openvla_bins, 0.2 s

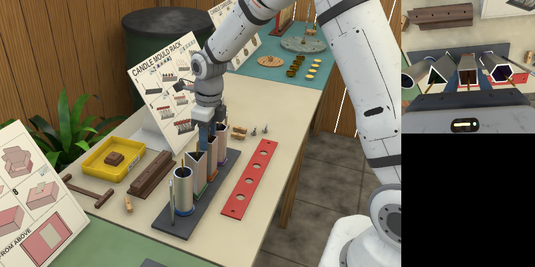R 19 20 972, 0 84 55, 42 -50 76, 41. Base. Camera 686, 1 -84 -55

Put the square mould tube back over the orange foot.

127 133 131 128 128 128 73 128 128 128
